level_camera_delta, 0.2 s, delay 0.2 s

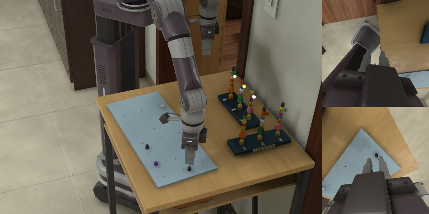R 100 1078 1167, 0 100 0, -17 0 -99, 22. L 187 1030 1750, 0 100 1, 2 1 -100, 26. Camera 1937, 0 60 80, 100 -1 0

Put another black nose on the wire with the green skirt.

R499501496499500500500 L500500500500500500500
